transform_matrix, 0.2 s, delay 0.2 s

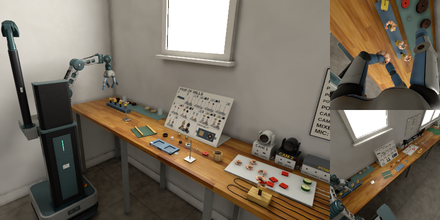R 73 -583 1101, -2 -4 -100, -93 -37 4, 13, tips 0 -17 157, 105 0 152, 0 15 157, -102 0 153. Base. Camera -1729 406 1558, 68 -65 -33, -69 -73 2
matrix: 0.367 -0.930 -0.023 0.073 -0.930 -0.366 -0.042 -0.583 0.031 0.037 -0.999 1.101; gripper: 0.013; thumb: 0.000 -0.017 0.157; index: 0.105 0.000 0.152; middle: 0.000 0.015 0.157; ring: -0.102 0.000 0.153
base: 0.000 0.000 0.000

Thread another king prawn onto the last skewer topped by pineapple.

matrix: 0.364 -0.931 -0.022 0.072 -0.931 -0.363 -0.040 -0.583 0.030 0.036 -0.999 1.101; gripper: 0.000; thumb: 0.000 -0.014 0.155; middle: 0.000 0.009 0.154
base: 0.045 0.000 -0.003
